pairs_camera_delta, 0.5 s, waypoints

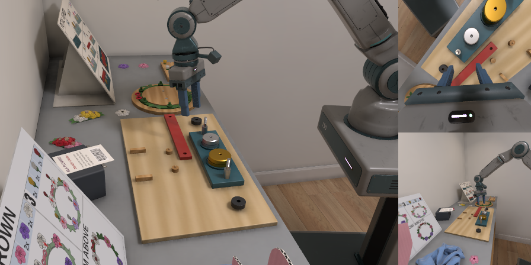R -22 -69 1068, 9 90 43, -47 42 -78, 53. Camera 586, 7 -86 -50

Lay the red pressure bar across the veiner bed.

position x=-17 y=-5 z=+17 rotation rx=+3.6 ry=-42.4 rz=-20.8
